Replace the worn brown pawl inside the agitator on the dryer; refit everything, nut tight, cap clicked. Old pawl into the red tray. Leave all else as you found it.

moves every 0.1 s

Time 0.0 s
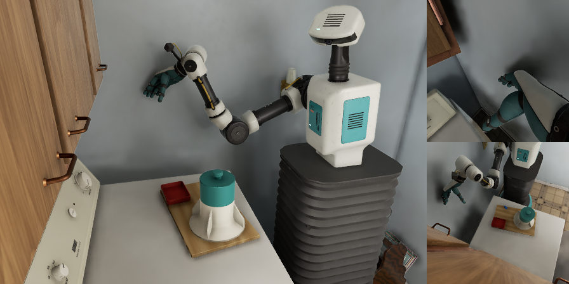C524 R442582546451580464441500581096t515488623i521606624m504606625r487607622l472604602e520613537

R501498499
Rm500498500
Ri498500500m500481499r500489501l500498501
Ri496500500m500456485r500458494l502476507
Ri495500500m502445462r502437467l506446496
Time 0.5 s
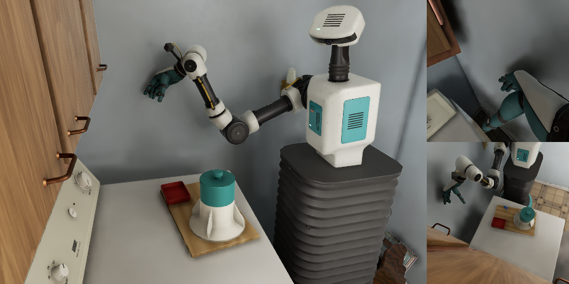C524 R442582546451580464441500581086t515488623i518605624m504572617r487577620l473589608e520613537

Rm502459456r503450448l507439468
Ri498500500m502483469l505462455
Rl501489465
Rm500499494l500500486
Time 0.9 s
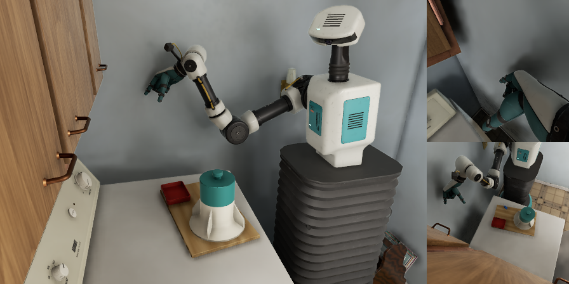C524 R442582546451580464442500581072t515488623i516605624m506544579r490540571l479538566e520613537

Rm500500496r500500495l501500495
R502496499l501501496
R503491499r500501497l500501497e501494501
R503484499e503486502
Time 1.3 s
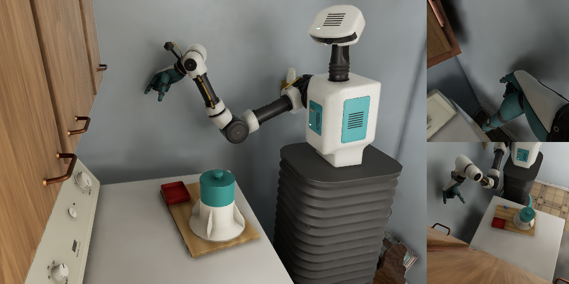C524 R442580546451580464441500581072t515488623i515605624m506544575r490540566l479539560e520612537

R503477500500500501500e504479503
R502474500e504475503
R501471499e503472503
R501471499e503471502
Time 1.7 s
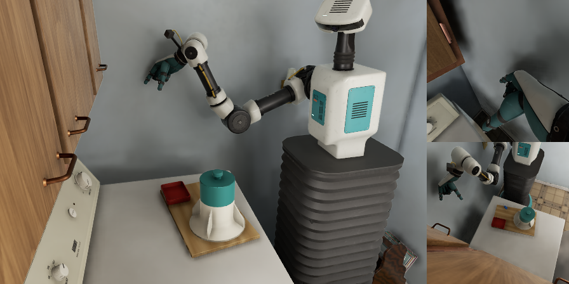C524 R443569546450579464441500581072t515488623i515605624m506544575r490541566l479539560e521602538

R501472499e503472502
R501475499e504475502
R501476499e504476502
R501476499e503476502
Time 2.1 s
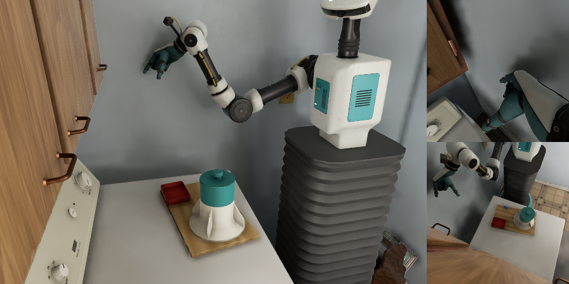C524 R442560546450579464441500581072t515488623i515605624m506544575r490541566l479539560e522591538

R501478499e503478502
R501478499e503478502
R501477499e503477502
R501476499e503476502
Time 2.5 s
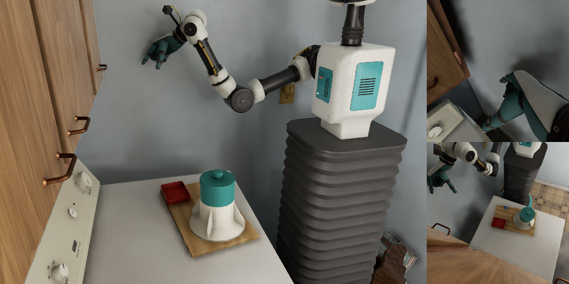C524 R442552546450579464441500581072t515488623i515605624m506544575r490541566l479539560e524582539

R502476499e502476502
R502476499e502476501
R501477499e501476501
R501477499e501477501
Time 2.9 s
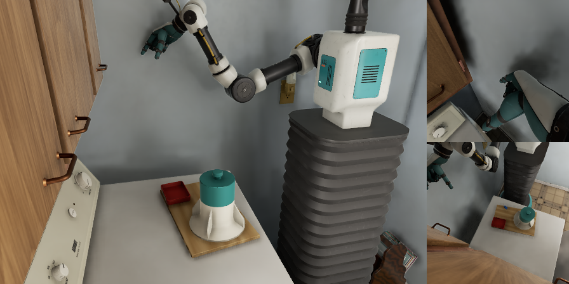C524 R442543546451579464441500581072t515488623i515605624m506544575r490541566l479539560e524572539

R501478499e501478501
R501481499e502480501
R501485499e502484501
R502491499
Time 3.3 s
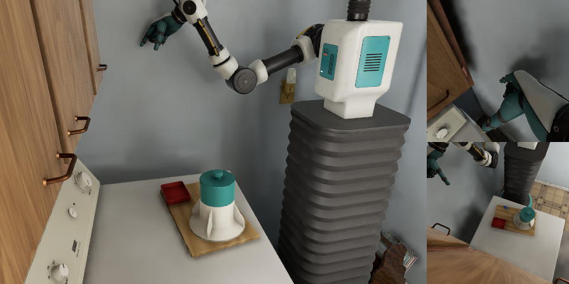C524 R442535546450579464441500581072t515488623i515605624m506544575r490541566l479539560e525564539

hold
hold
hold
hold
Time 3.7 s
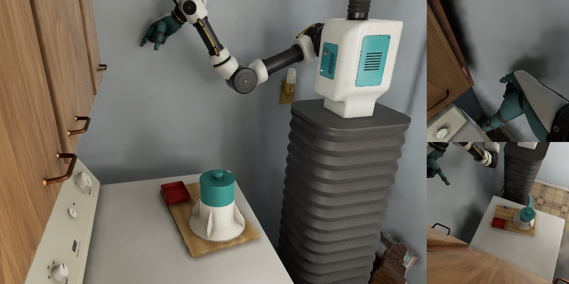C524 R442536546451579464441500581072t515488623i515605624m506544575r490541566l479539560e525564539

hold
hold
B500504500
B500512500
B500520501
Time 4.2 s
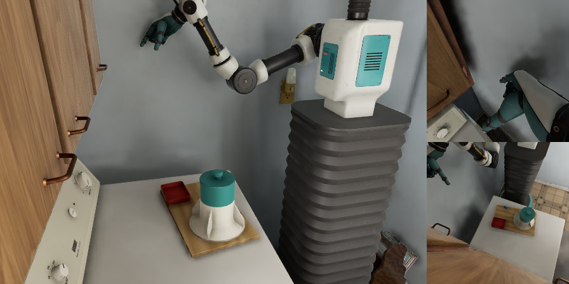C524 R442536545451579464442500581072t515488623i515606624m506544575r490541566l479539560e526564537

B500528501
B501535502
B501541502
B501547502
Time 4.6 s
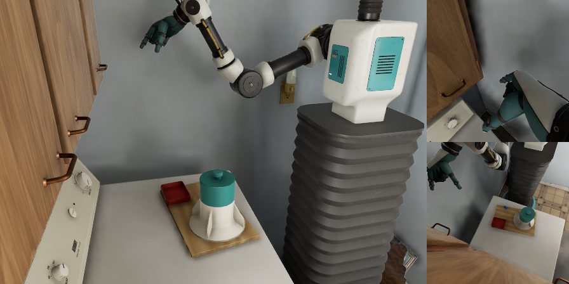C524 R445535531451579464441500581072t515488623i515606624m506544575r490541566l479539560e529564522

B500553502
B500557502
B501561502
B501564502
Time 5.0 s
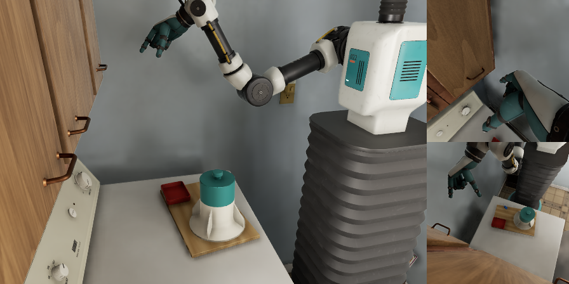C524 R451536504451579464441500580072t515488623i515606624m506544575r490541566l479539560e534564497

B501566503
B501567503
R501498501 B501568503
B500566502
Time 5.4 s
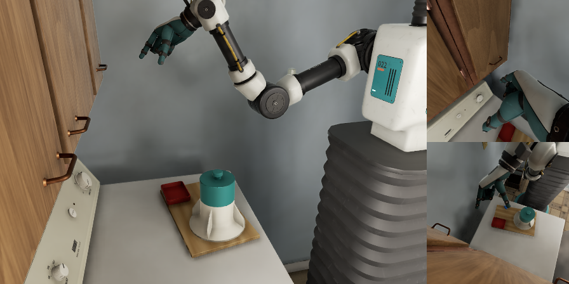C524 R457536474451579463440500580072t515488623i515606624m506544575r490541566l479539560e541564469

B500566502
B501563502
B501559503
B501555502
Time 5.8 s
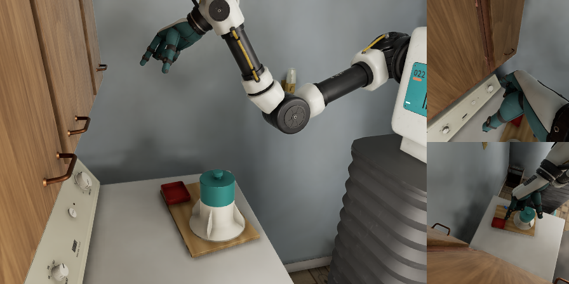C524 R463535449451579463439500580072t515488623i515606624m506544575r490541566l479539560e547564441

B501550502
B500544502
B500539502
B500531501
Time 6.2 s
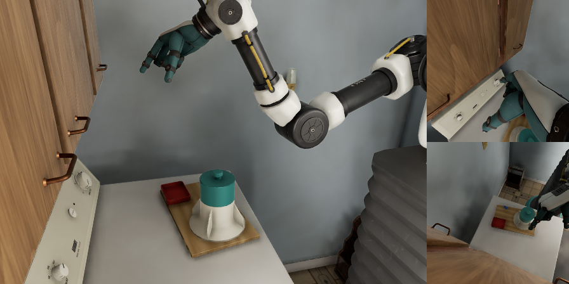C524 R468535425452579463439500579072t515488623i515606624m506544575r490541566l479539560e552564422

B500524501
R500499502500500499500 B500516501
B500508500
hold
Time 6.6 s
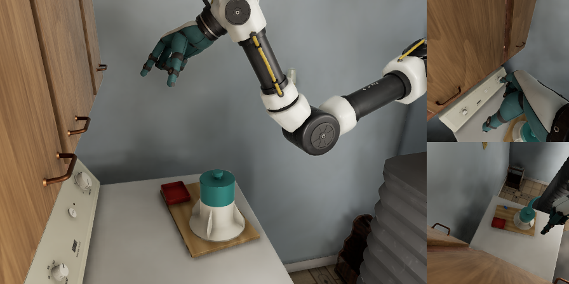C524 R471535417452580463439500579072t515488623i515606624m506544575r490541566l479539560e554563414

hold
hold
R502498499
hold
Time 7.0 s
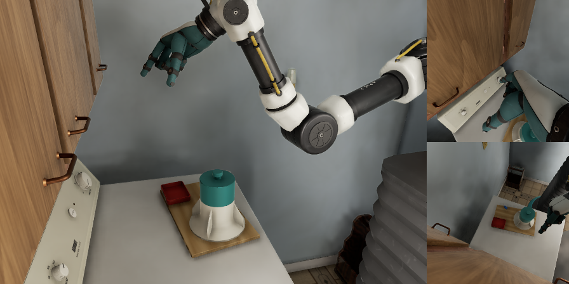C524 R470536419452580463439500579072t515488623i515606624m506544575r490541566l479539560e554563414

hold
hold
hold
hold
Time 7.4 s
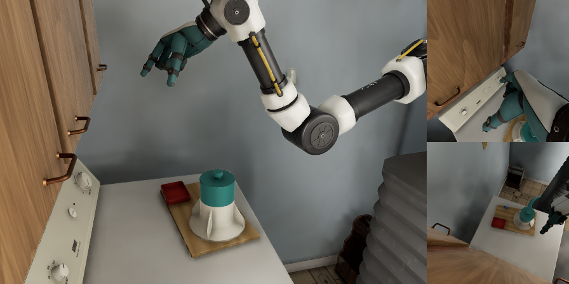C524 R470535418452580463439500579072t515488623i515606624m506544575r490541566l479539560e554563414

hold
hold
R509508505500499500500t500511501i500489501
R516519512
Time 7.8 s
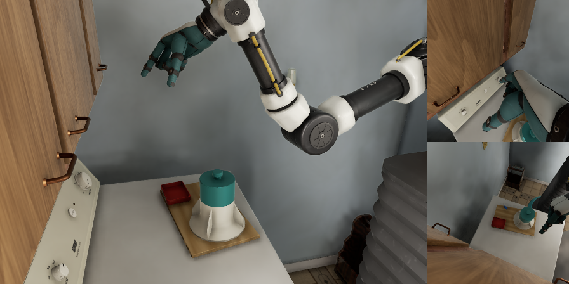C524 R471536419453580463439500579068t515490624i515602625m506544575r490541566l479539560e554565414

R524531521500498500500t500514501i500487501
R528536525500496500500t500512500i500487500
R530540528500495500500t500513500i500487500
R531541528500495500500t500512500i500488500
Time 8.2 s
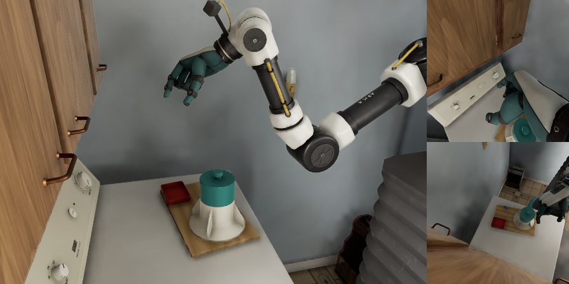C524 R481551428454579460435500576041t515508624i516584625m506544575r490541566l479539560e561581424

R531542528500495500500t500511500i500495500
R530542527500495500500t500503500i500495500
R530541527500494500500t500502500
R530542527500494500500t500498500i499500500
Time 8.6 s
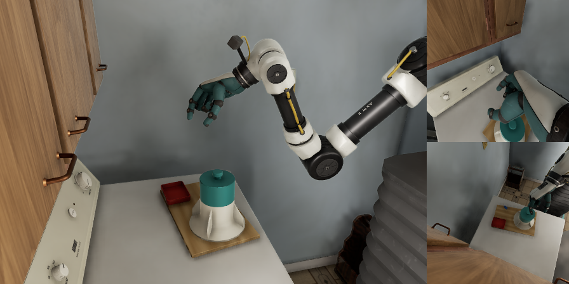C524 R492568440457579457430500571030t515516624i516577625m506544575r490541566l479539560e575598447

R529541527500494500500t500509499i500491499m500500498r500500499l500500499
R529541525500495500500t500503500i500499500m500500499l501500500
R526538521500496500500t501511499i501489499m500500499r500500498l500500499
R523535518500497500500t500498500i500503500m500500501r500500501l500500501
